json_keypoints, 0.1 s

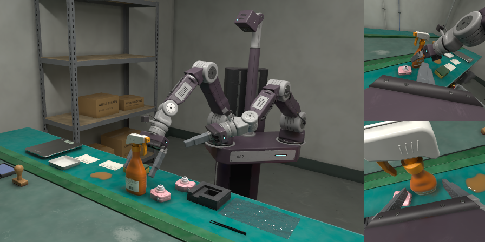R 388 -602 832, 45 -45 -77, -71 -71 0, 110. L 364 -418 920, 6 -95 -31, -100 -6 0, 0. Camera 1526 -677 1326, -95 19 -26, 19 98 4
{"right": {"points": [333.6, -547.4, 923.7, 434.1, -555.7, 831.7, 342.1, -647.6, 831.5]}, "left": {"points": [357.1, -304.4, 957.2, 353.9, -419.0, 920.5, 373.9, -417.8, 920.4]}}

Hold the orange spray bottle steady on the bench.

{"right": {"points": [343.4, -556.4, 915.1, 446.0, -567.1, 825.7, 354.1, -659.1, 825.8]}, "left": {"points": [357.4, -304.6, 957.0, 354.0, -419.2, 920.3, 374.2, -418.0, 920.2]}}
